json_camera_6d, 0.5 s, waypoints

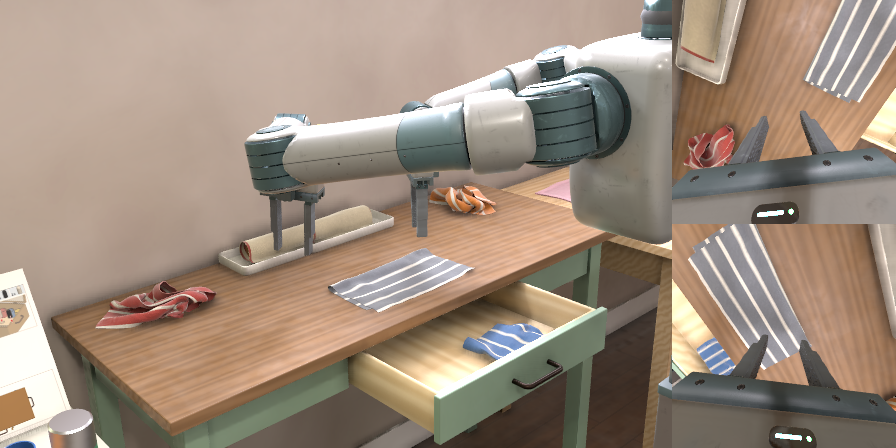R 197 7 1880, 5 94 33, -7 -32 94, 59. L -93 48 1721, -1 91 41, 94 14 -30, 59. Base. Camera 1622, -4 -94 -34
{"right": {"position": [0.197, 0.007, 1.880], "rotation": [-0.996, 0.071, -0.048, -0.069, -0.324, 0.944], "gripper": 0.059}, "left": {"position": [-0.093, 0.048, 1.721], "rotation": [0.333, -0.386, 0.860, 0.943, 0.143, -0.301], "gripper": 0.059}, "base": [0.000, 0.000, 0.000]}

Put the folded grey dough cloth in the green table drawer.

{"right": {"position": [0.176, 0.026, 1.844], "rotation": [-0.926, -0.091, 0.367, 0.375, -0.335, 0.864], "gripper": 0.062}, "left": {"position": [-0.176, 0.040, 1.689], "rotation": [-0.129, -0.480, 0.868, 0.990, -0.008, 0.143], "gripper": 0.073}, "base": [0.000, 0.000, 0.000]}
